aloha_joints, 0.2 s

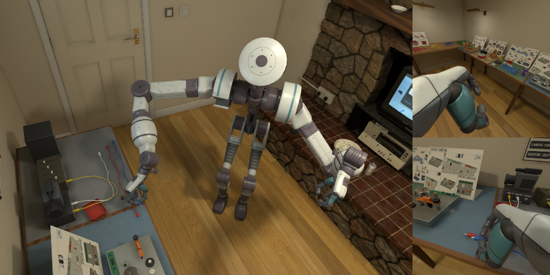R joints 89 77 -86 108 -150 48 -65, 727 -468 824, 32 32 -89, 69 -72 -1, 0, tips 24 42 134, 28 68 136, 9 55 81. L joints 42 44 25 125 67 -97 46, 602 408 1117, 16 -56 -82, -96 -27 0, 14, tips 24 -34 133, 26 -83 135, 8 -54 93. Torso joints 440. Base. Camera 1554 66 2218, -72 -16 -68, -29 96 7
[0.740, 0.775, 0.439, 2.182, 1.168, -1.686, 0.806, 0.12, 0.024, -0.034, 0.133, 0.026, -0.083, 0.135, 0.008, -0.054, 0.093, 1.555, 1.335, -1.509, 1.888, -2.612, 0.830, -1.142, 0.00, 0.024, 0.042, 0.134, 0.028, 0.068, 0.136, 0.009, 0.055, 0.081, 0.440, 0.000, 0.000, 0.000]

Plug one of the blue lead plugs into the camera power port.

[0.740, 0.776, 0.439, 2.182, 1.167, -1.686, 0.806, 0.12, 0.024, -0.034, 0.133, 0.026, -0.083, 0.135, 0.008, -0.054, 0.093, 1.555, 1.336, -1.509, 1.888, -2.611, 0.829, -1.142, 0.00, 0.025, 0.046, 0.132, 0.028, 0.064, 0.134, 0.009, 0.055, 0.081, 0.440, 0.000, 0.000, 0.000]
